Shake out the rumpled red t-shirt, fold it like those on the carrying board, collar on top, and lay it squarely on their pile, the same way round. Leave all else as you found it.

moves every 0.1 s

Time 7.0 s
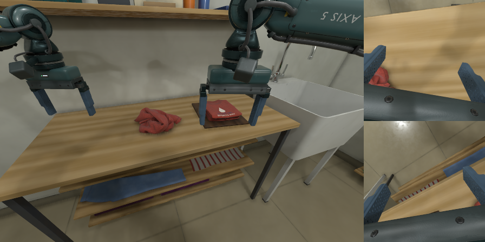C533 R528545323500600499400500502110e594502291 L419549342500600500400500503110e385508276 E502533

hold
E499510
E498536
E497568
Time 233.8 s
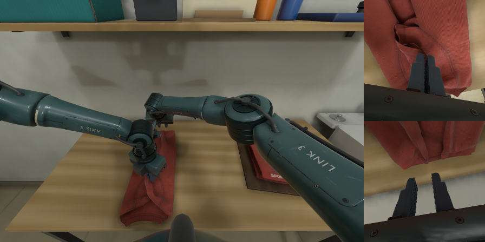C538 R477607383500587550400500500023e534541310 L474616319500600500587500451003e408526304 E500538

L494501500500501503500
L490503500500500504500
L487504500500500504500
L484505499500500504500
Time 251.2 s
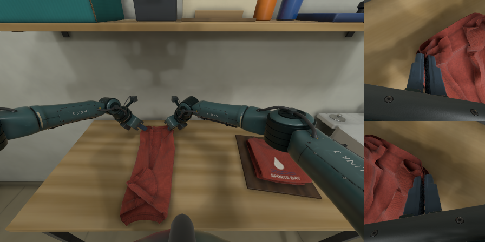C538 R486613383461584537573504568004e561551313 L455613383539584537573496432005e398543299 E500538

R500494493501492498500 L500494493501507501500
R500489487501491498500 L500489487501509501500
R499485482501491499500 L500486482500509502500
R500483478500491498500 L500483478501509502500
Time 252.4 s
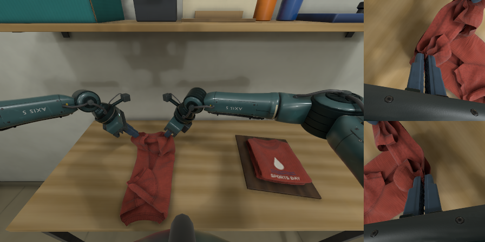C538 R485596354454586522540497592004e577539311 L455596354546586523541503409004e383534285 E500538

R500495474500489499500 L500495474500511501500
R500495474500490499500 L500495473500510501500
R500496473500490498500 L500496473500510502500
R500497473500489498500 L500498473500511502500
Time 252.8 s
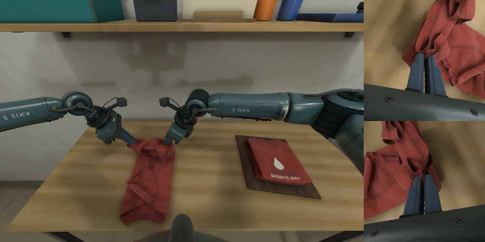C538 R485594343453587515525496597004e581538310 L455594343547587516526504404004e379534279 E500538

R500498474500489499500 L500499474500510501500
R500500474500491499500 L500501474499508501500
R500503474500493499500 L500503474499507501500
R500506474500494499500 L500506474500506501500
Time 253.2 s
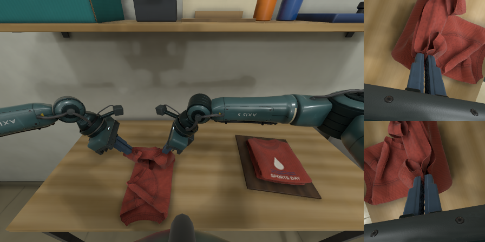C538 R485595332453588510513496599004e583538309 L455595331547588510514504401004e375535274 E500538

R499508474499494499500 L500508474500506500500
R499510474500494500500e503501499 L500510475500506500500
R500511475500494500500 L499511476500506501500e495501489
R500512476500494499500 L500512477500506501500
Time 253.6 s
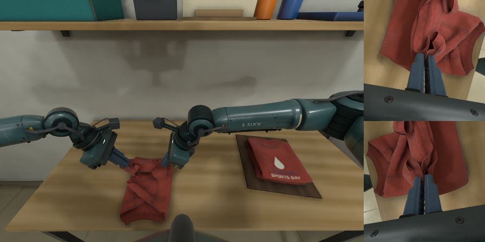C538 R485598321453588505504496600004e585538309 L454598321547588507506504400004e373535269 E500538

R500512478500495499500 L500511478500505501500
R500513479 L500513478
R500514479500498500500 L500514479500501500500
R500516479 L500516480
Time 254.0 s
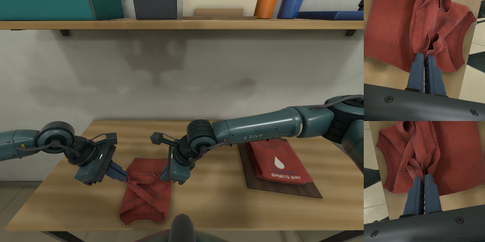C538 R485603313453588504500496600004e585540309 L455603312547588505502505400004e371537264 E500538

R500518479 L500518480
R500519480e496509500 L500519480
R499518482e496508501 L500518482
R499517483 L500518484
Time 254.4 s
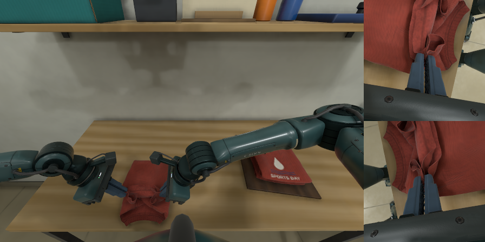C538 R485612304453588504500496600004e583546309 L455612304547588505502505400004e369540261 E500538

R500515486 L500516486
R500510490 L500510491
R501508494 L500507494
R500504497 L500503497
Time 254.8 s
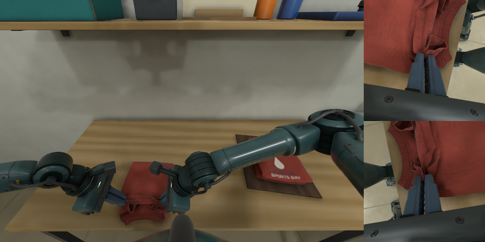C538 R485616300453588504500496600004e583549309 L455616300547588505502505400004e369541259 E500538

R500501499
hold
hold
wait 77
R500502500500501500500 L500503500
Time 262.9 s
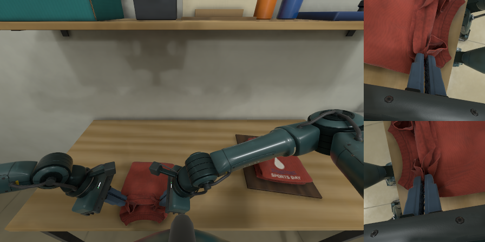C538 R485616299453588504500496600004e583549309 L455616299547588505502505400004e369541259 E500538

R500505501 L500505499
R499506501 L501506498499500500500
R499505501500500500510 L501505498499500500505
R500504500500500500506 L500504498
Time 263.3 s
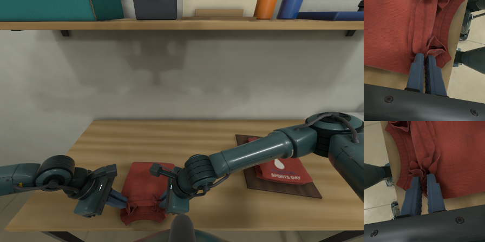C538 R485618300453588504501496600013e582551309 L455619299547588504502504400008e369542260 E500538

R500502499500500500508 L500502498500500500512
R500501497 L500501497
R500500496500500500513 L500500496500500500509
R500500495 L500500495
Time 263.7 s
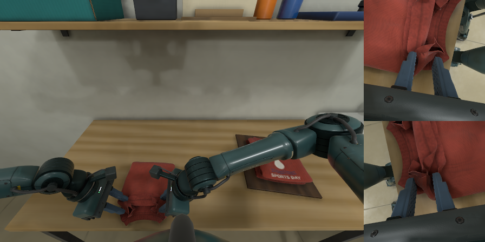C538 R485619298453588504501496600026e582551309 L455619297547588504502504400026e369542259 E500538

R500500494500500500503 L500500495500500500503
R500500492 L500500493
R500499490500500500503 L500499491500500500503
R500498490 L500498490
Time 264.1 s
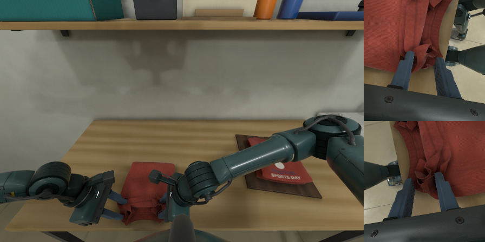C538 R485618295453588504501496600032e582552309 L455619294547588504502504400032e368542257 E500538

R500497491500500500506 L500497492500500500506
R500495495 L500495495
R500492498500500500506 L499492499500500500506
R501489500e500490501 L499489501
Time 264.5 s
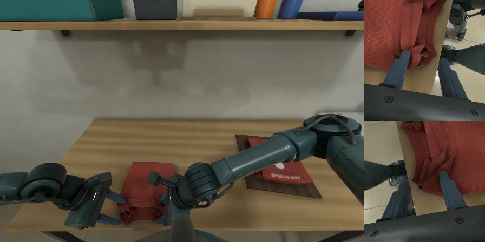C538 R485616293453588504501496600044e582552309 L455616292547588504502504400044e367542254 E500538

R501487500499500500506e501488501 L500488501500500500506
R501489500e501489501 L500489500
R501493500500500500500e502493501 L499492501
R501496500e501498500
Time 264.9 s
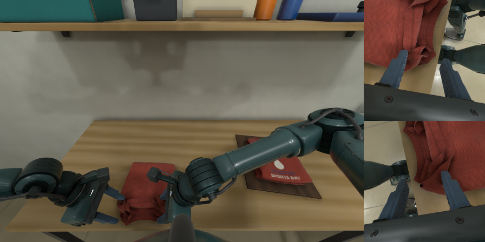C538 R485612293453588504501496600050e582548309 L454612293547588504502504400050e367541253 E500538

L500499500
hold
hold
hold
L504500503498501500500
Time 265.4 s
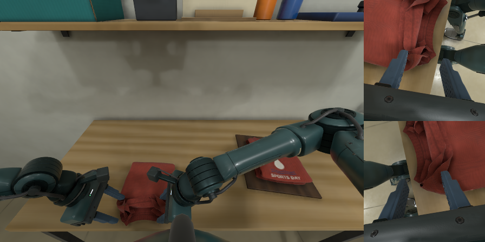C538 R486612293453588504501496600050e582548309 L455612293547588504502503400050e367541253 E500538

L508500507496502500500
L514501512495502500500
L519501515495501500500
L521502517495501500500e517497540
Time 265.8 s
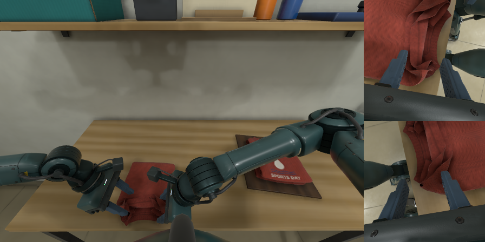C538 R486612293453588504501496600050e582548309 L461612298547588496499496400050e371541265 E500538

L521502517496501500500
L518502513496501499500
L514503508496501499500
L508507504497501500500
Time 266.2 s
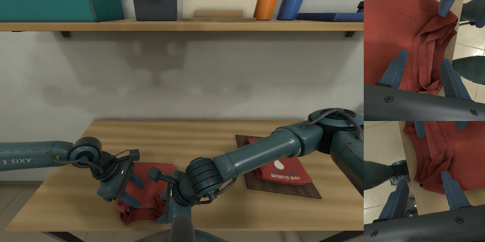C538 R486612293453588504501496600050e582548309 L468614303547588490497490401050e377541277 E500538

L505510501
L502512499
L501511499
L500507497
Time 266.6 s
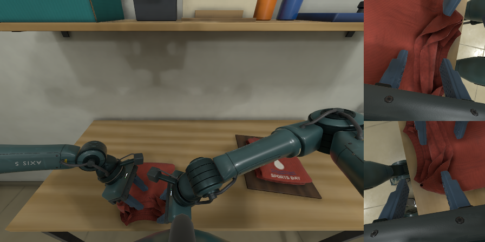C538 R486612293453588504501496600050e582548309 L469619303547588489497489401050e379543280 E500538

L500502494
L500500490
L500500487
L500500484
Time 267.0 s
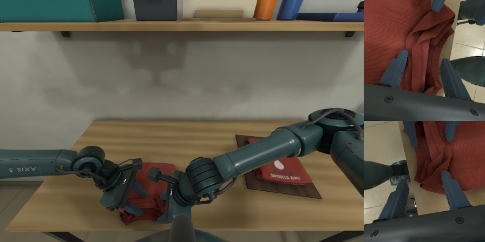C538 R486612293453588504501496600050e582548309 L469619298547588489497489401050e378543278 E500538

L500500482
L500500481
L500500481e495497494
L500500483
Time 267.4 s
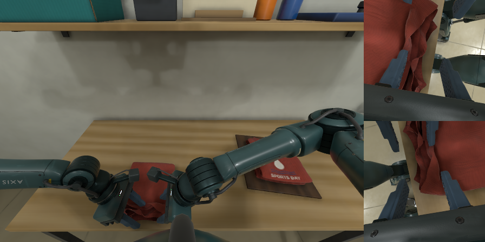C538 R486612293453588504501496600050e582548309 L469619291547588489497489401050e376543275 E500538

L500500486
L500500489
L499499493
L497494497
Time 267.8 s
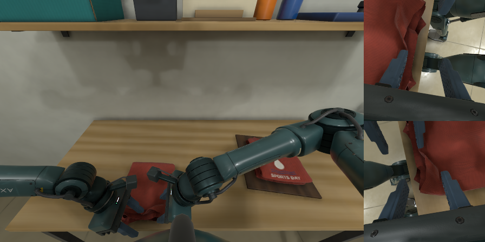C538 R486612293453588504501496600050e582548309 L469618286547588489497489401050e375543274 E500538

L494488502
L491484504
L489485505
L486491507503499500500
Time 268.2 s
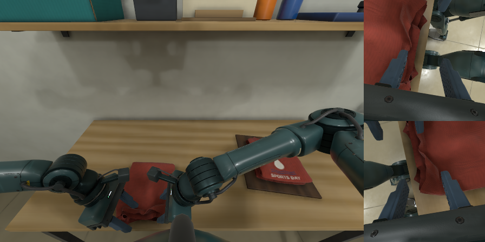C538 R486612293453588504501496600050e582548309 L466613287547588489497489401050e372541268 E500538

L483497508506499500500
L481500508507499500500
L480500508506498500500
L483500507506498501500
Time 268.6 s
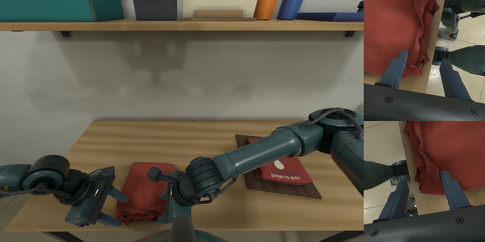C538 R486612293453588504501496600050e582548309 L457612291547588499500499400050e368541257 E500538

L488500505506498501500
L494500503504499500500
hold
hold
hold
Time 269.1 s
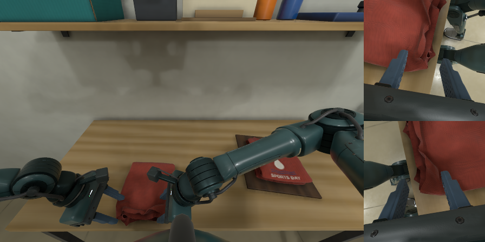C538 R486612293453588504501496600050e582548309 L454612292547588504501504400050e367541252 E500538

R499505500501500498500 L500506500501500502500
R499511500502500497500 L500511500502500504500
R499514500502500497500 L501514500502500504500
R499514500502500496500 L501514501502500504500
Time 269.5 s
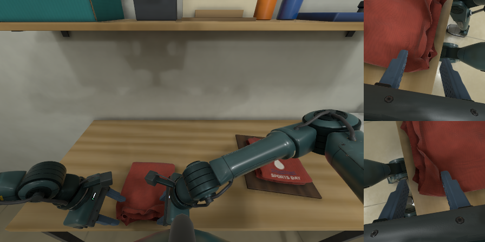C538 R485616293456590506501494600050e580550310 L455616292543590506501506400050e368541255 E500538

R499514500502500496500 L500513501502500504500
R499513500502500496500 L500513501502499503500
R500513500503500496500 L500513501503499503500
R500513500503500496500 L500513500503500504500e504501512
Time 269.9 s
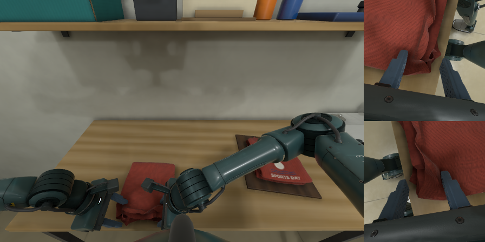C538 R485621293462592509500490600050e575553311 L455622293539592509501510400050e369543259 E500538

R499514500502500497500 L500513500502500504500
R499513500502500497496 L500512502502500504496
R500508501 L500508501
R500503501500500499492 L500504501500500501494
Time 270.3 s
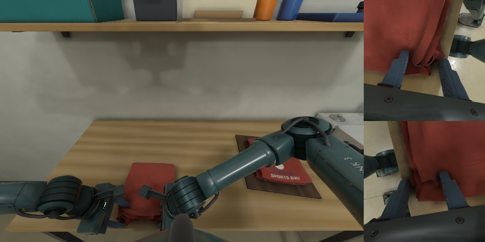C538 R485626293465593512500487599046e572555311 L455626293534593512500513401046e371544264 E500538

R500503502 L500503502
R500503501499500500495 L500503503500499500494
R500503501 L500503503
R500504500499500499493 L500503501499500500492
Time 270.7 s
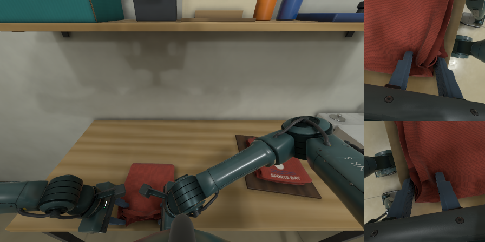C538 R485626294465593513500487599034e572555311 L455626294533593513501513401035e371544265 E500538

R501504501 L500504502
R501504501498500500494 L500504501499500500495
hold
R501505501498500500494 L499504500498500500493
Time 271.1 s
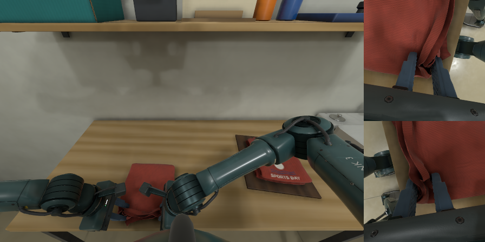C538 R485626295465593512500487599023e572555311 L455626295533593513500514401024e371544265 E500538

R501505501499500499500 L499504501
R501505501499500499490 L499505501498500500491
R500505501499500499490 L499505500499500500491
R501506500498500499494 L499505499498500500495
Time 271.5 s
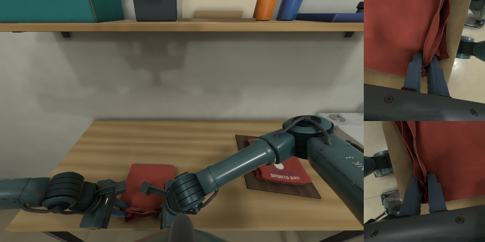C538 R484626296465593513499486599012e572554311 L455626296534593513500514401010e371544265 E500538

R501506500498500499494 L499505498498500500495
hold
hold
hold
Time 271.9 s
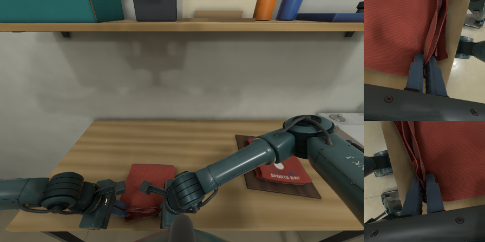C538 R484625296466593512499487599008e572554311 L455626296534593513500513401006e371544265 E500538

L500506499499500500490
hold
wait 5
R501505499 L499505500
R501501500498500500500 L499501501498500500500
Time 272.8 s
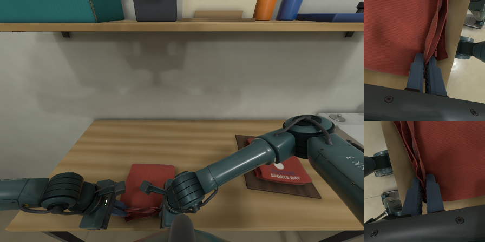C538 R485625296466593512499487599008e572554311 L455626296534593513500514401005e371544265 E500538

R500496502 L500496502497500500500
R500490504498500501500e503490501 L500489504497500500500
R501485506498500501500e504486501 L500484506498500499500
R501482507498500501500e506484501 L500481507498500499500
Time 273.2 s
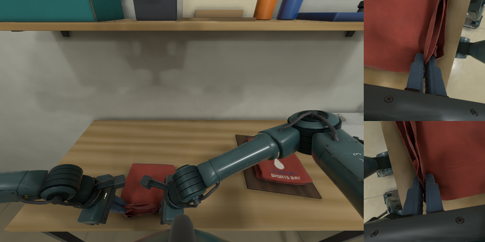C538 R485621297465593510500489599006e574550311 L455621297535593509501510400005e371542264 E500538

R500480507498500501500e505487500 L500480507498500499500
R500481506498500501500e505487500 L500480507498500499500
R500482506498500501500 L500482506498500499500
R500485505498500501500 L500485505498500499500
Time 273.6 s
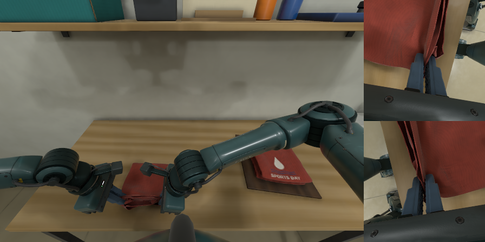C538 R485613300463593507500492600006e576545311 L455613300536593507501507400005e370539264 E500538

R500488504 L501488504
L500494502499501499500
R500498501
L500500500
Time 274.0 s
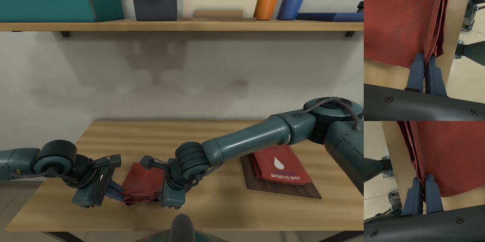C538 R485610301463593506500493600006e577543311 L455610301537593505500505400005e370538263 E500538

hold
hold
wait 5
R500498502 L500498502
R500495504 L500495504
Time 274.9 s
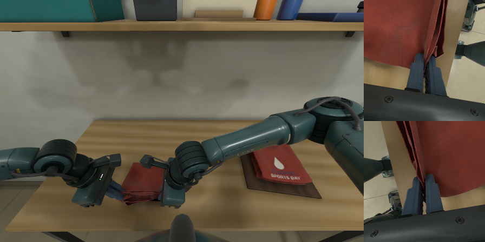C538 R485609302463593506500493600006e577543311 L455609302537593505500506400005e370538263 E500538

R500490507 L500490507
R500485510 L500486509
R500481512 L500481511
R500479513 L500478513501500500500
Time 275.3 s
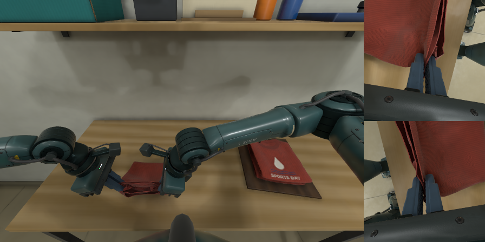C538 R485602306463593506500493600006e578539311 L455602306537593505500506400005e371537264 E500538

R500477514 L500477514
R500475515 L500476514e504489506
R500474514 L500474514
R500475513 L500475512
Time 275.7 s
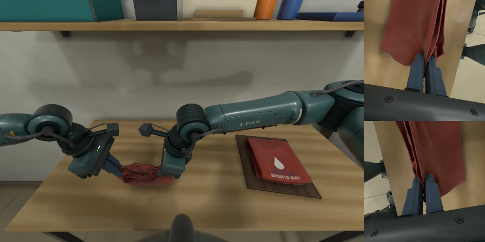C538 R485592312463593506500494600006e580534310 L455591312537593506500506400005e372532266 E500538

R500477511 L500477510
R500479510 L500478509501499500500
R500480508501500501500 L500479508502500500500
R500480506502500501500e501488498 L500480506502500499500
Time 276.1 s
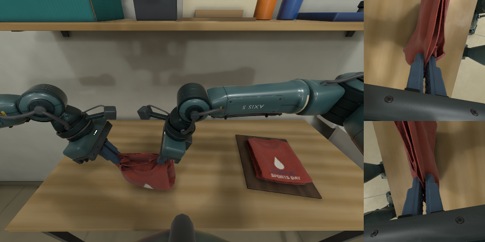C538 R485583316462592507500493600006e580530310 L455582316537592508501508400005e372530267 E500538

R500479505503500501500e503485497 L500480505502500499500
R500479505 L500479505503500499500
R500479505502499501500 L500479505
R500479505502500501500 L500479505502500499500
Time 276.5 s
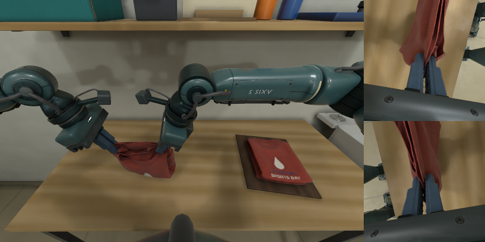C538 R485573318461591510499489599006e581524309 L455573318538592511501511401005e373528267 E500538

R501481504503500501500 L500481504502500499500
R500481504 L500482504503500499500
R500484503502500500500 L500484503
R500487503503500500500 L500487503502501500500e500494499
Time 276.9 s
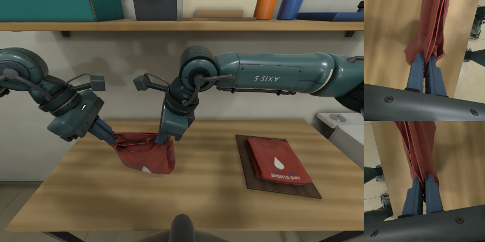C538 R485566320460591513500486599006e581521308 L455566319539591514501514401005e373526267 E500538

R500490502503500501500 L500490502503501499500e500495497
R500493501502500501500 L500493502503500499500
hold
hold
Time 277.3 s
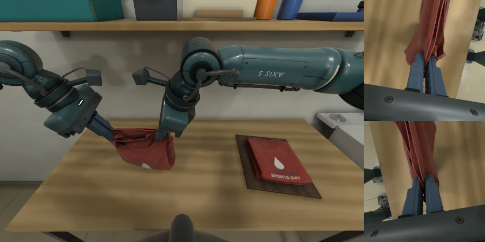C538 R485563320459590515500483599006e582519307 L455563320540590516501517402005e373524266 E500538

hold
hold
hold
hold
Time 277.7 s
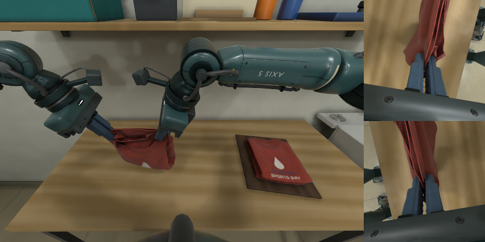C538 R485564320459590515500483599006e582519307 L455563320540590516501517402005e373525266 E500538

hold
hold
hold
hold
